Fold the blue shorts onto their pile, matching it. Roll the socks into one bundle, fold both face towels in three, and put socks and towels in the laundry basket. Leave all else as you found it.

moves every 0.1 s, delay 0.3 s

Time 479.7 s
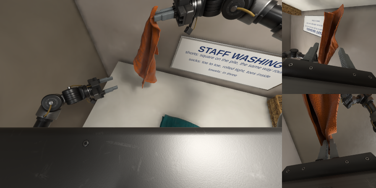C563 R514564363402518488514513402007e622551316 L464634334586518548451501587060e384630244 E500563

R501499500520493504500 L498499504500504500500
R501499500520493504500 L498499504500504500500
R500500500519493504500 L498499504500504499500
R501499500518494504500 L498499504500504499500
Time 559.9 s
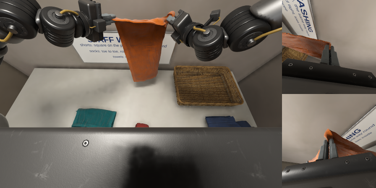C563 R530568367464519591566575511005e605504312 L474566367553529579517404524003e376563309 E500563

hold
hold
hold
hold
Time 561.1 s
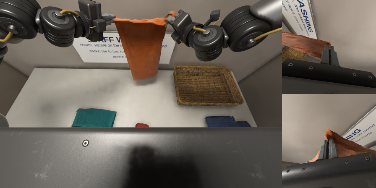C563 R530568367464519591566575511005e605504311 L474566367553529579517404524003e376563309 E500563

hold
hold
hold
hold
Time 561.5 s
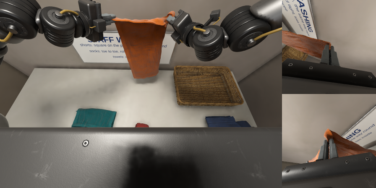C563 R530568367464519591566575511005e605504311 L474566367553529579517404524003e376563309 E500563

hold
hold
hold
hold
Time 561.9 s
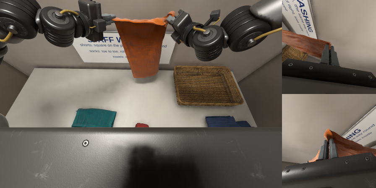C563 R530568367464519591566575511005e605504312 L474566367553529579517404524003e376563309 E500563

hold
hold
hold
hold
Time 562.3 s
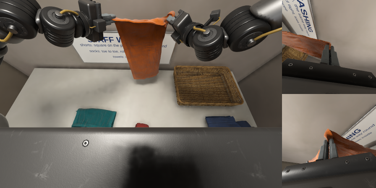C563 R530568367464519591566575511005e605504312 L474566367553529579517404524003e376563309 E500563

hold
hold
hold
hold
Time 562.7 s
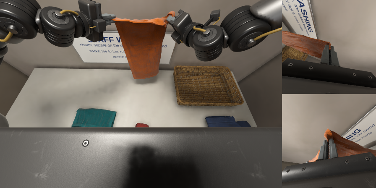C563 R530568367464519591566575511005e605504312 L474566367553529579517404524003e376563309 E500563

hold
hold
hold
hold
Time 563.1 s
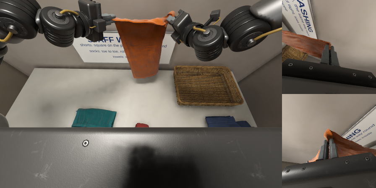C563 R530568367464519591566575511005e605504311 L474566367553529579517404524003e376563309 E500563

hold
hold
hold
hold
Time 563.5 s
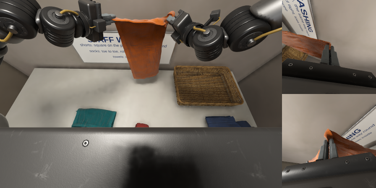C563 R530568367464519591566575511005e605504311 L474566367553529579517404524003e376563309 E500563

hold
hold
hold
hold
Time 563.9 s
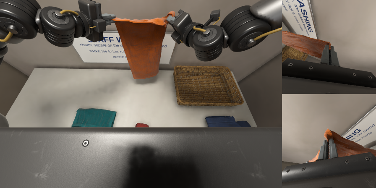C563 R530568367464519591566575511005e605504311 L474566367553529579517404524003e376563309 E500563

hold
R499500501502499496500e501501501 L499500500499500500500
R498501501503498491500e505504501 L499500501498499500500
R498502502504497488500 L498501502497499499500
R498502502503497489500e506505500 L499501503497498499500
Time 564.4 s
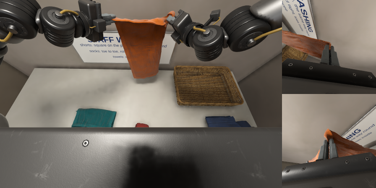C563 R530568367464519591566574511005e605504312 L474566367553529579517404524003e376562309 E500563

R499503502502497489500e502501499 L498503503497498500500
R498503502502497489500e500499500 L498502503496498500500
R498504502501497488500e499499500 L497503503496499500500
R497505502501497488500e499500501 L498503503495499499500
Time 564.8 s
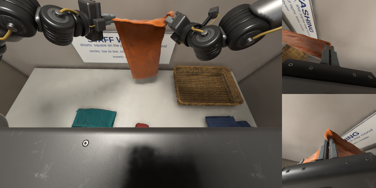C563 R529569368463520591575564516005e607506312 L474567367552532579516405528003e377561310 E500563

R498505503500497489500e499501501 L498504503495498499500
R498505503500497489500e499501502 L498504503495498499500
R499505503500497489500e500502502 L498505503495498500500
R498506503500497489500e501503502 L498505503495498500500
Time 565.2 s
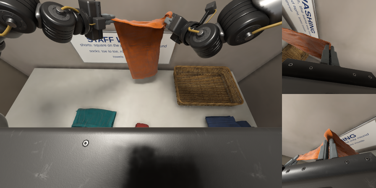C563 R528570369463524590583552521005e607506312 L473568369551536578515407533003e377559311 E500563

R498507503499497490500e501505502 L498504503494498500500
R497507503499496490500e501506503 L498505504494498500500
R498507503498496490500e501504502 L498506504494497500500
R498507503496496490500e501505503 L498507504494497500500
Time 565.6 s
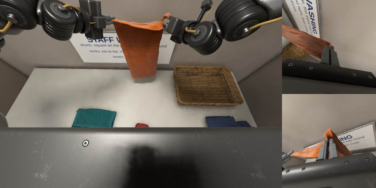C563 R527573370463529588589539524005e607508313 L472570370549541577513409539003e378557312 E500563

R498509504495496490500e501507503 L498508504493497499500
R498510504494496490500e500507504 L497508505492497499500
R498510504493496490500e497502502 L497509505492497500500
R497510504492496491500e494496501 L497509505491497500500
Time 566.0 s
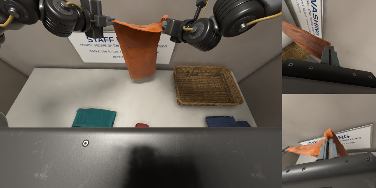C563 R527576372463537585592529528005e608511314 L471572371547547575512412547003e380555313 E500563

R497511504491495491500 L497511505491496500500
R497512504490495491500 L497511505491496500500
R497512504489494492500 L498512505491496500500
R497513504489494492500e497499502 L498512506490496500500e505491504
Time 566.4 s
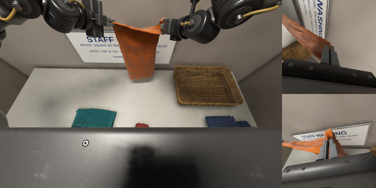C563 R526579373464550579593520530005e606510315 L470576373544554571509418557003e382553315 E500563

R497513505488494492500e491497503 L497512507490496500500e505486503
R498513504489494493500e489496503 L498512506491496501500e505488503
R498508503492496495500e492497502 L498508503494497500500
Re497499501 L499503501497499500500
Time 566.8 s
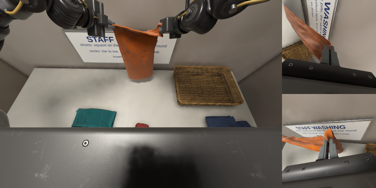C563 R525584375464564568592515535005e603509316 L469580376540563567505426567003e384550316 E500563

hold
L500499499
hold
hold
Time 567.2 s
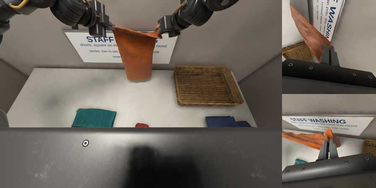C563 R524587376465572560592513538005e601509316 L469583377538567563504431572003e386549317 E500563

hold
hold
hold
hold
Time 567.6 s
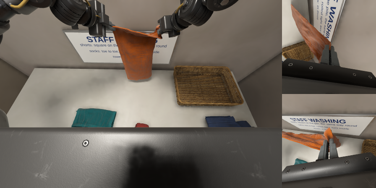C563 R524587376465572560592513538005e601509317 L469583377538567563504431572003e385549317 E500563

hold
hold
hold
hold
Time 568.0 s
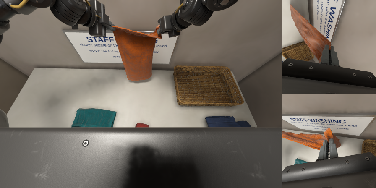C563 R524587376465572560592513538005e601509317 L469583377538567563504431572003e385549317 E500563

hold
hold
hold
hold
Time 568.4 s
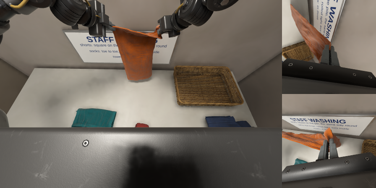C563 R524587376465572560592513538005e601509316 L469583377538567563504431572003e385549317 E500563

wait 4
R501501499 L500501500
R501506498498500499500 L500506499497498500500
R501511497495500498500e498507505 L500511498495497500500e503495502
R500515497493500497500e496510507 L500515497494497501500e504492502
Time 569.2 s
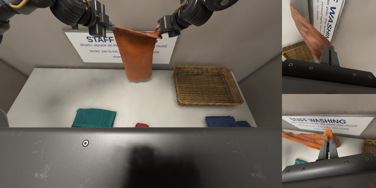C563 R524587376465572560592513538005e601509317 L469583377538567563504431572003e385549317 E500563

R500516496493500497500e496511507 L500515496494497501500e503492502
R501516495493500497500 L500517494493497501500
R501515494493500497500 L500516493493497500500
R501516493494500498500 L500517493493498500500e502498501
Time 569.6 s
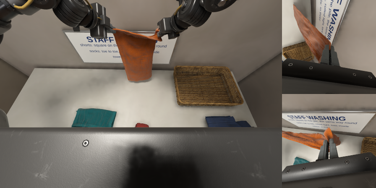C563 R524592375467577555592513537005e600512319 L469588377536571560502435576003e387547318 E500563

R500516492494499498500 L500516493494499500500e499494499
R500517491494499499500 L499516492494499500500e500497500
R500517491494499499500 L500517491494499500500e500503500
R500518490494499499500 L500519490494500500500
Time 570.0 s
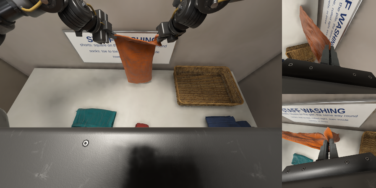C563 R524598373470582548592513536005e598514321 L469594374534576555499442581003e388546318 E500563

R500517490494499499500 L500518489494500500500
R500517488495499500500 L500517488494500500500
R500517487495499500500 L500517487494500500500
R501517485495499500500 L500518485494500500500
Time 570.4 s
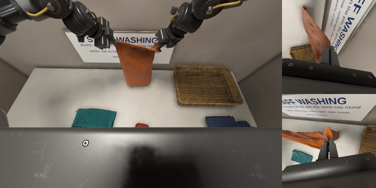C563 R524604369470586541592515536005e597517322 L469601371534580549499448585003e388548319 E500563

R501518484494499499500 L500518484494500500500
R500518483495499500500 L500518483494500500500
R499518482495499500500 L500518482494500500500
R500518481495499500500e500508503 L500519481494500499500
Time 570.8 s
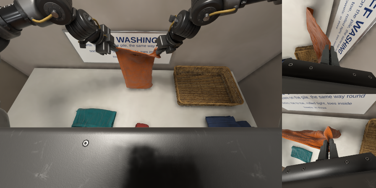C563 R524611364470589534592518536005e598521323 L469607366534584543498455589003e388552318 E500563

R500518480495499500500e499507503 L500519480494501499500
R500519479495499500500e500509503 L500519479494501499500
R500520478495499500500e501512503 L500519477494500500500
R500519477495499500500e501512503 L500519477495500500500
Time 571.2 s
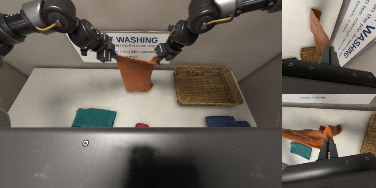C563 R524619357470591528591520535005e598525325 L469615359534586537498461592003e387556318 E500563

R500519476495499501500e503512502 L500519476494500499500
R500519475495499501500e504514502 L500520475494500499500
R500520474495499501500e507521502 L500520473494500499500
R500520472496499501500e509526502 L500520473494501499500
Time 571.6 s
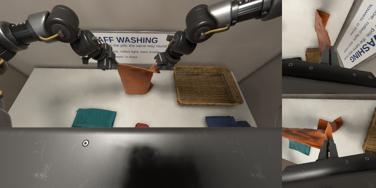C563 R524626349469593521591522535005e598530326 L469622350535589531499468595003e386560317 E500563

R501521472496499501500e507527502 L501520472494501499500
R501521471496499501500e504521502 L501520471494501499500
R500521471496499501500 L501520470494500499500
R500521469496499502500 L500521469494500498500
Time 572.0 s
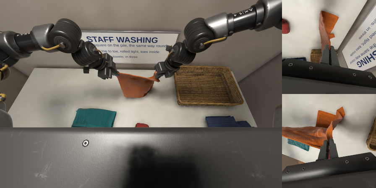C563 R525634339468593516590525535005e601538327 L469630340536590523498475597003e384565315 E500563

R499520470 L499520470494500498500
R500513480498500502500 L499513480
R500506491499500501500 L500505491
hold
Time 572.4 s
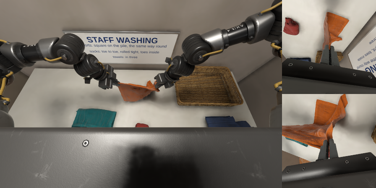C563 R525642328466594510589529534005e602547327 L469638329538591517498483598003e382572312 E500563

hold
hold
R500499500
hold
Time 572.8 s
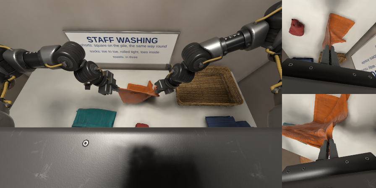C563 R525645324465593509589530534005e602549327 L469641325539591515498485599003e382573312 E500563

R500499500
hold
hold
hold
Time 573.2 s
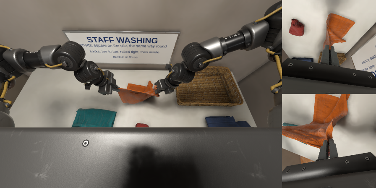C563 R525645324465593509589530534005e602549327 L469641325539591515498485599003e382573312 E500563

L500500500
hold
hold
hold
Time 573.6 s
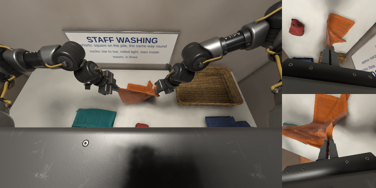C563 R525645324465593509589530534005e602549327 L469641325539591515498485599003e382573312 E500563

hold
hold
hold
hold
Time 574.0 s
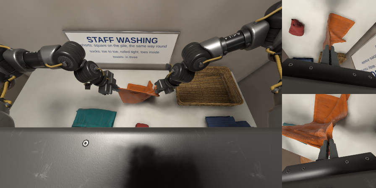C563 R525645324465593509589530534005e602549327 L469641325539591515498485599003e382573312 E500563

hold
hold
hold
hold
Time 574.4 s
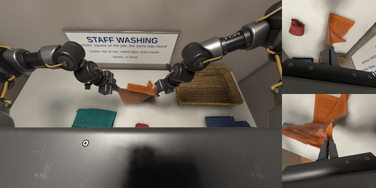C563 R525645324465593509589530534005e602549327 L469641325539591515498485599003e382573312 E500563

hold
hold
hold
hold
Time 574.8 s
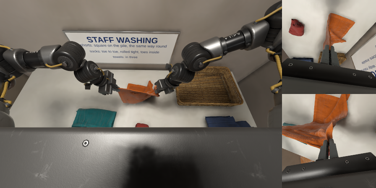C563 R525645324465593509589530534005e602549327 L469641325539591515498485599003e382573312 E500563

hold
hold
R499492508502495502500 L500492507502500500500
R499484516504490505500 L500485515504500501500
R500478521505488507500 L500480521505500501500
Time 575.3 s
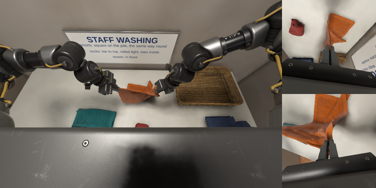C563 R525645324465593509589530534005e602549327 L469641325539591515498485599003e382573312 E500563

R500479520505487507500 L501480521506500501500
R500479520505488507500 L501480520506500501500
R499479520505488507500e514491491 L500480520506500501500e501483505
R499479520506488507500 L498480519505500501500
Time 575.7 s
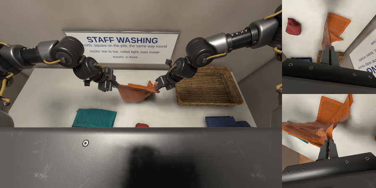C563 R525639330459591509583533545005e609546324 L469635331538590519499480598003e383569313 E500563

R499480519506488507500 L499480519505499501500
R500480519507489507500 L500480518506499501500
R500480518507489507500 L501481518506500501500
R501480518507490508500 L500481518506500501500
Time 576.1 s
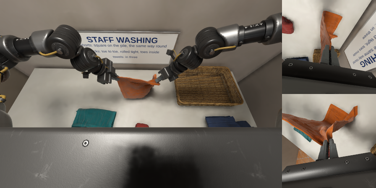C563 R524631338449586508571536560005e615543321 L469627339537589526499472596003e384562315 E500563

R500481517506490508500 L500481517505500501500
R500481517506490508500 L499481517505500501500
R499481516507490508500 L500481516505500501500
R500481516507491508500 L499482516505499500500
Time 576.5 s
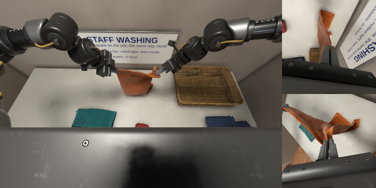C563 R524623345440580508558537573005e619542318 L469620346536588533499466594003e385557316 E500563

R500481515507492508500 L500481516504499500500e502480502
R500481515507492508500e505498496 L500482515504499501500e501475501
R500481514508492508500 L500481514504500501500e503476501
R500481514508492508500 L500482513504500501500e503485501
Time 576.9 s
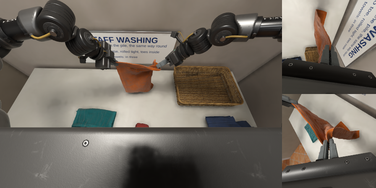C563 R524616351431572506545536582005e622542316 L469613352535586538499460592003e385552317 E500563

R500481513508493509500 L499482513503500501500
R499480513508493509500 L499481513504499501500
R500482513507493509500 L500482513
R500482513507494509500 L500483512504500501500
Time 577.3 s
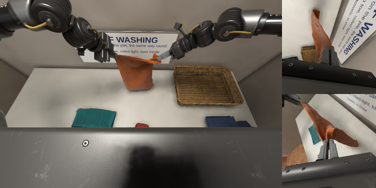C563 R524608357423564505532531589005e624542314 L469606357533584542499456590003e387545318 E500563

R500482513508494509500 L500483512503500501500
R500482512508495509500 L499483512504500501500
R500482512508495509500 L500482512503499500500
R500482511508495510500 L500483512503499500500
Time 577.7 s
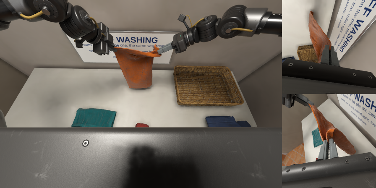C563 R523601362416554504521526594005e625544314 L469599362532583546499452588003e388541318 E500563

R500482511508495510500 L500483511503499501500e503482499
R501483511508495510500 L500483511503500501500e504478498
R500483510507496510500 L500483510503500501500e504480498
R500483509507496510500 L500484509e504487499
